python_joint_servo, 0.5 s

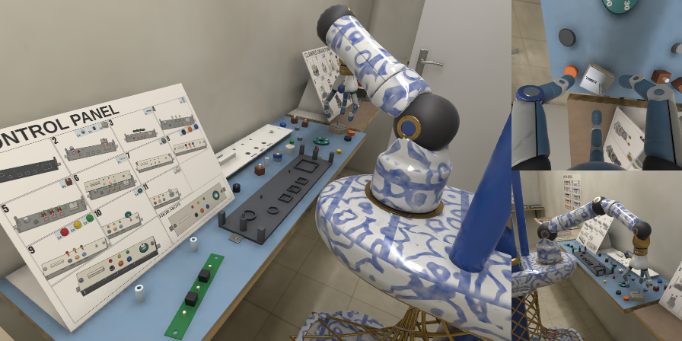R joints 27 61 -62 74 52 74 -65, 348 -485 71, -1 -1 -100, 92 -39 0, 74, tips 0 -45 147, 39 22 147, -39 22 147. Torso joints 526. Base. Camera 57 663 433, 43 -76 -48, -86 -51 3
arm.servo_j([0.475, 1.056, -1.075, 1.299, 0.911, 1.296, -1.142])
arm.gripper.move(0.074)
arm.move_thumb(0.000, -0.045, 0.147)
arm.move_index(0.039, 0.022, 0.147)
arm.move_middle(-0.039, 0.022, 0.147)
torso.move(0.526)
base.move(0.000, 0.000, 0.000)

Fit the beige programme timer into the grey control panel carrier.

arm.servo_j([0.477, 1.125, -1.054, 1.322, 0.972, 1.233, -1.176])
arm.gripper.move(0.070)
arm.move_thumb(0.000, -0.043, 0.147)
arm.move_index(0.038, 0.021, 0.147)
arm.move_middle(-0.038, 0.021, 0.147)
